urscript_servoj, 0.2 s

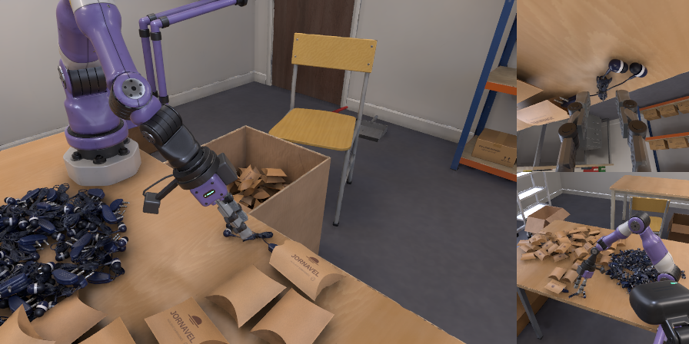R joints 12 33 108 -30 23 -50, 378 41 787, 30 41 -86, -81 59 0, 27. Camera 715 -288 1171, -58 63 -52, 73 68 1
servoj([0.2174, 0.5686, 1.8852, -0.5253, 0.4040, -0.8802])
rq_move(170)

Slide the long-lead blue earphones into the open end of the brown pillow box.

servoj([0.2159, 0.6079, 1.8870, -0.5161, 0.3673, -0.9013])
